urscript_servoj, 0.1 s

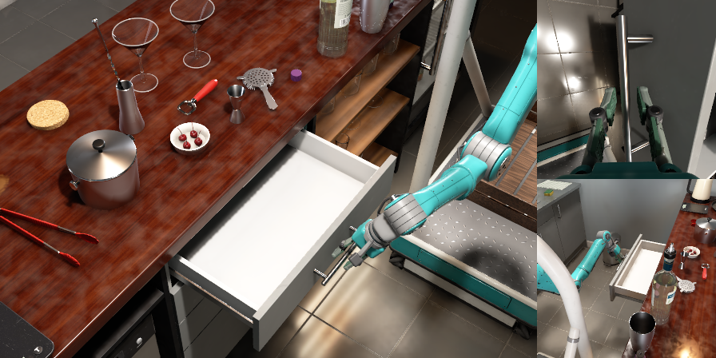R joints 6 29 83 -26 -96 -15, 977 -177 801, 18 -46 -87, 0 -88 47, 28. Camera 1880 252 2187, -54 -39 -75, -59 81 0
servoj([0.1088, 0.5144, 1.4460, -0.4597, -1.6816, -0.2692])
rq_move(181)

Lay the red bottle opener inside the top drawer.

servoj([0.0963, 0.5244, 1.5200, -0.4498, -1.7589, -0.2956])
